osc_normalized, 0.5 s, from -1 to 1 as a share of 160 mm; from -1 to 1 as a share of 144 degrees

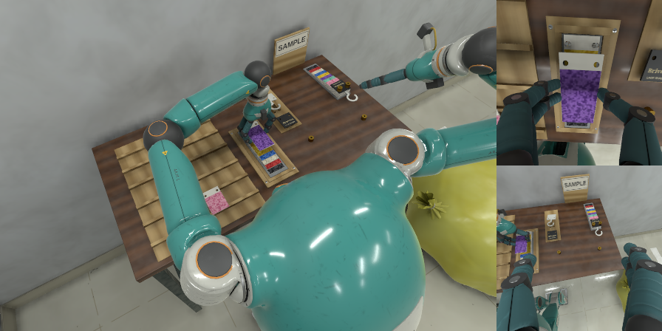R 219 -358 330, 66 -15 -73, -18 -98 4, 126, tips 0 -75 146, 12 74 147, -12 74 147. L 433 -102 67, -1 2 -100, -4 -100 -2, 52, tips 0 35 145, 12 -34 146, -12 -34 146. Base. Camera -96 240 811, 49 -28 -83, -53 -85 -3

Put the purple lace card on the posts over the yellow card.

[0.000, 0.000, 0.000, 0.000, 0.000, 0.000, -1.00, 0.000, 0.000, 0.000, 0.000, 0.000, 0.000, 0.000, 0.000, 0.000, 0.125, -0.002, -0.021, 0.000, 0.000, 0.000, 0.42, 0.000, 0.000, 0.000, 0.000, 0.000, 0.000, 0.000, 0.000, 0.000, 0.000, 0.000, 0.000]
